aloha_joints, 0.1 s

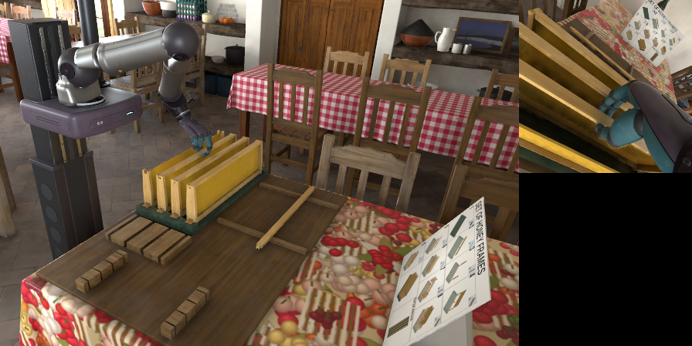R joints -13 72 55 129 57 -83 -32, 299 277 926, 3 1 -100, 100 1 3, 16, tips 15 33 124, 24 64 126, 6 64 126, -10 43 56, -22 42 51. Torso joints 826. Base. Camera 1100 -802 1526, -41 79 -45, 88 48 5
[-0.225, 1.264, 0.957, 2.244, 0.992, -1.445, -0.554, 0.17, 0.015, 0.033, 0.124, 0.024, 0.064, 0.126, 0.006, 0.064, 0.126, -0.010, 0.043, 0.056, -0.022, 0.042, 0.051, 0.826, 0.000, 0.000, 0.000]

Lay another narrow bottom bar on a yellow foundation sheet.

[-0.216, 1.245, 0.976, 2.252, 1.011, -1.444, -0.565, 0.24, 0.015, 0.029, 0.124, 0.024, 0.068, 0.126, 0.006, 0.068, 0.126, -0.010, 0.043, 0.056, -0.021, 0.041, 0.052, 0.826, 0.000, 0.000, 0.000]
